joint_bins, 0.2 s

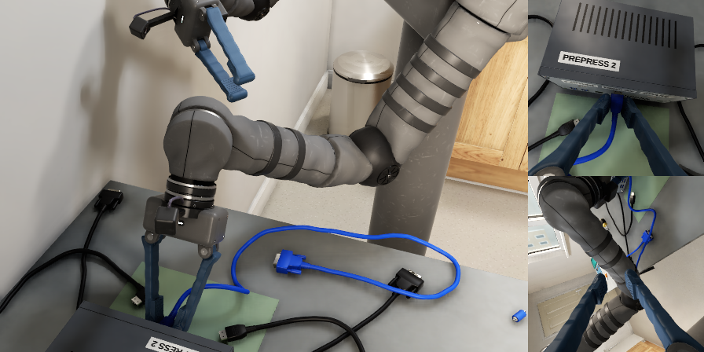R joints 47 7 -44 95 120 -97 -107, 430 167 238, -33 82 -47, 18 -44 -88, 30. L joints 25 -2 16 98 9 -116 71, 581 444 54, 29 45 -84, 84 -54 0, 18. Camera 561 919 664, -17 -76 -62, -98 22 0

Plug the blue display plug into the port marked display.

128 128 128 128 128 128 128 62 128 129 128 127 128 128 128 0
